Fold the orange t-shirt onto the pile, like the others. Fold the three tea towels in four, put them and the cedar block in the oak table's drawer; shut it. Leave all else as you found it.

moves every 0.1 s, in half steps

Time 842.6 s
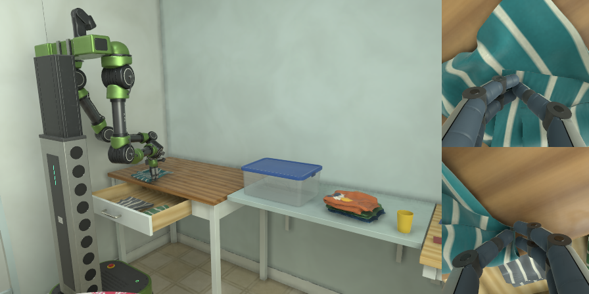C511 R389649744499599511553510416000t500489647i512506648m488505648e373586641 L381649791507600499520497402000t500505647i512496648m488496648e317576747

R502478503t500527486i500480490m500481490 L499472498t500481489i500516492m500514493
R502474503t500530482i500477487m500477487 L499470498t500473482i500523487m500520488
R502476503 L499470498t500473483i500523487m500520489
R502480503t500529483 L499478498t500504501i500498500m500499501
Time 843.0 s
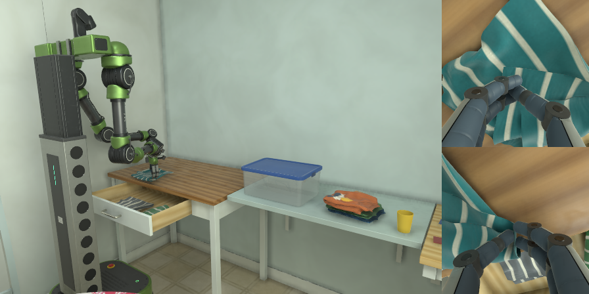C511 R390645745499599511553510416000t500491646i512506647m488506648e373586641 L381645791507600499520497402000t500499644i512500646m488498646e316576746

Lm500498501
Li500497500
Li500498500
Li500498500
Lt500502500
hold
hold
Lt500501500i500499500m500500499
Lm500501499
hold
Lt500500499i500500499
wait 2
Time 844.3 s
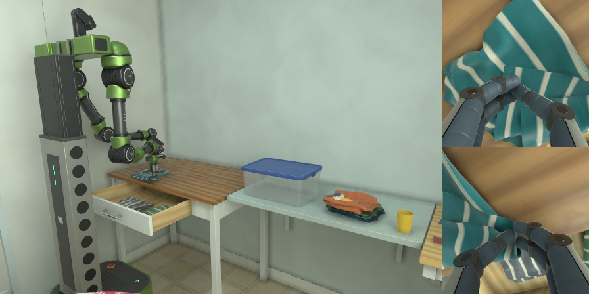C511 R390644745499599511553510416000t500491646i512506647m488506648e373586641 L381644791507600499520497402000t500504643i512497645m488497646e316576746

L498500497503500501500t500502501i500498501m500499500
L500500496504500502500t500505501i500495501m500497500
L501500495505500504500t500512502i500488502m500490501
L503500493506500506500t500507501i500493501m500494501
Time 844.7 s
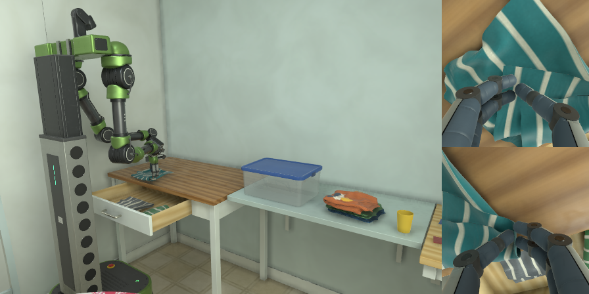C511 R390644745499599511553510416000t500491646i512506647m488506648e373586641 L381644791506600501520499402003t500511645i512490647m488492646e316577745

L501502495506500506500t500511501i500489501m500489501
L501504495506500506500t500504500i500496500m500496500
L500506496506500506500t500508501i500492500m500491500
L501506497506500506500t500503500i500497500m500496500
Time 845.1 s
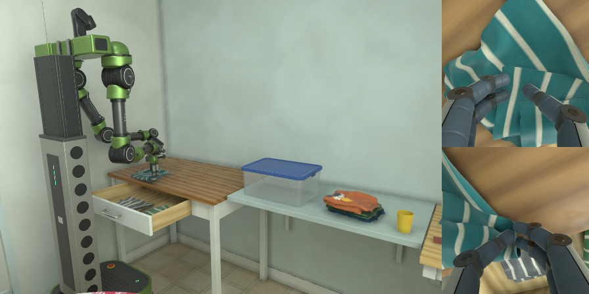C511 R390644745499599511553510416000t500491646i512506647m488506648e373586641 L382645790502600504520503402018t500518645i512483647m488484647e317577744

L501510497t500505500i500495500m500494500
L501514497t500502500i500498500m500497500
L499518498t500502500i500497499m500497499
L499520498t500501500m500498500
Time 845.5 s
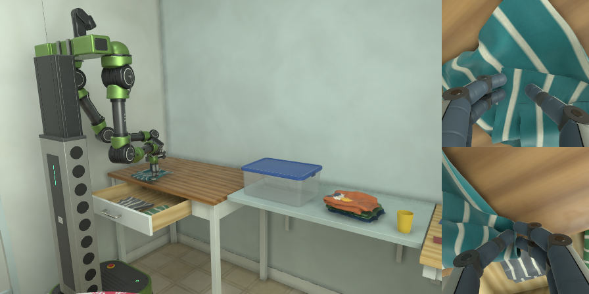C511 R390644745499599511553510416000t500491646i512506647m488506648e373586641 L382648790501600505520505402024t500521645i512480647m488480646e317577744

L499518498i500499500
L499514498
L499512498
L499508498
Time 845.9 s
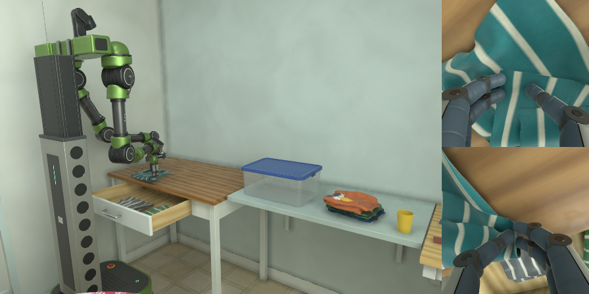C511 R390644745499599511553510416000t500491646i512506647m488506648e373586641 L382650790501600505520505402026t500522645i512479647m488479647e318576745

L499506498
hold
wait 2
Li500501500m500501500
Lt500492498i500508498m500507498
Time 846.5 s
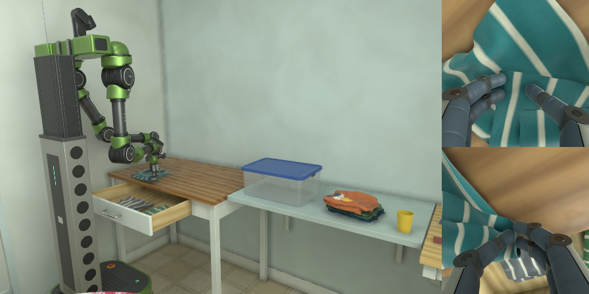C511 R390644745499599511553510416000t500491646i512506647m488506648e373586642 L382651790501600505520505402025t500522645i512479647m488479647e318576745

Lt500483493i500514495m500514495
Lt500477490i500519493m500519493
Lt500486494i500512496m500512496
Lt500511506i500493504m500493504
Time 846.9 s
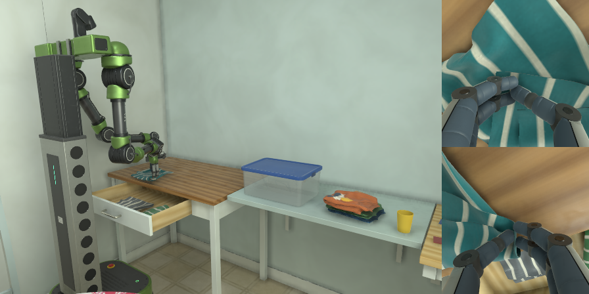C511 R390644745499599511553510416000t500491646i512506647m488506648e373586642 L382651790501600505520505402000t500503638i512495642m488494642e318576745

Li500488505m500489505
Lt500511506i500491504m500492504
hold
Lt500502501m500499500
Lt500492497i500507497m500507497
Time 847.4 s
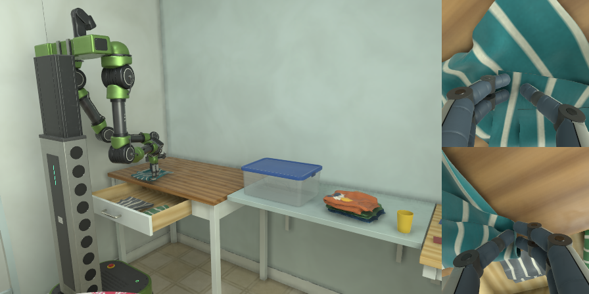C511 R390644745499599511553510416000t500491646i512506647m488506648e373586641 L382651790501600505520505402013t500515645i512485647m488485646e318576745

Lt500483492i500515494m500514494
Lt500478489i500519492m500518493
L499500498t500486492i500513495m500512495
Lt500512506i500491504m500491504
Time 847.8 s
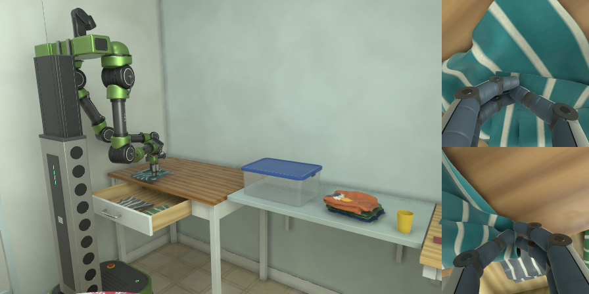C511 R390644745499599511553510416000t500491646i512506647m488506648e373586641 L382651790501600505520505402000t500502639i512496642m488496642e318576745

hold
hold
L498492504t500507503i500494502m500494502
L495488508498500501500t500508501i500495500m500494501
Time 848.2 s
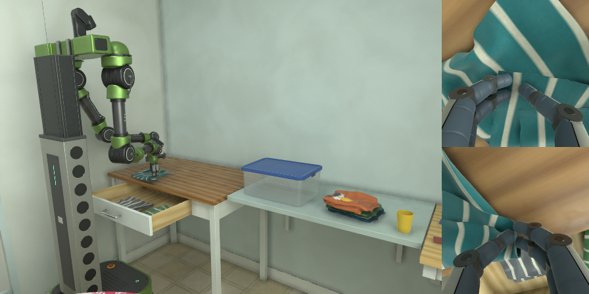C511 R390644745499599511553510416000t500491646i512506647m488506648e373586641 L382651790501600505520505402008t500512645i512487646m488487646e318576745

L496486509t500508501i500496500
L497486507496500500500i500497500m500496500
L498490504i500497500m500497500
Lt500503500i500495500m500496500
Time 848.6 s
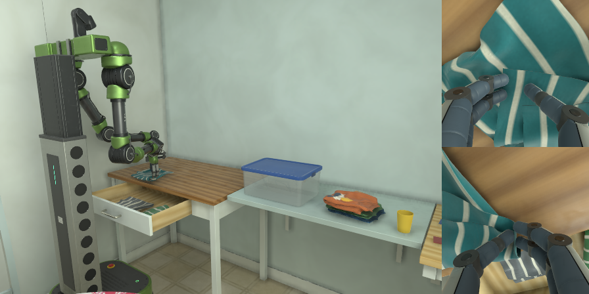C511 R390644745499599511553510416000t500491646i512506647m488506648e373586641 L381649792501600503520503402021t500520646i512482646m488482647e318576746

L498498501i500496500
L499500498
hold
L499500498
L499502498
